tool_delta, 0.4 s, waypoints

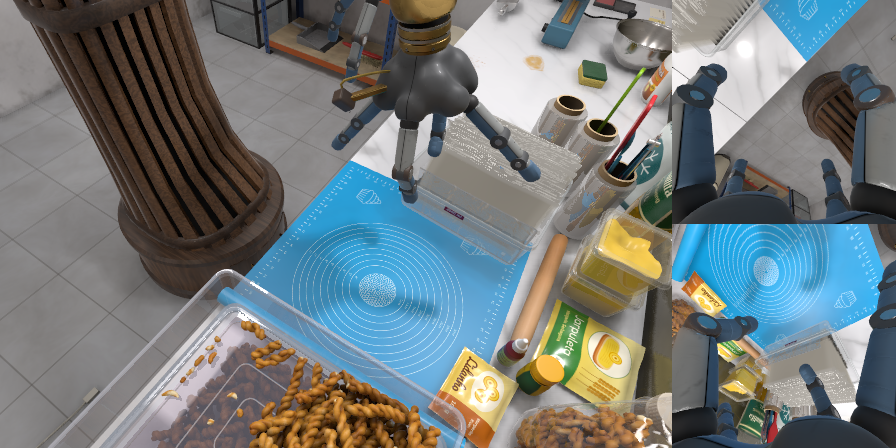R 153 396 429, 21 97 -11, 45 0 89, 91, tips 0 -62 179, 146 0 158, 0 49 179, -146 0 158. L 106 388 756, 0 100 0, -53 0 -85, 195, tips 0 110 179, 110 0 179, 0 -110 179, -110 0 179. Camera 1354, 4 79 62, 100 -5 0

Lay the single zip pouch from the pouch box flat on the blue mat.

R449544527499490497463t500521499i500500500m500480499r500500500 L500501500
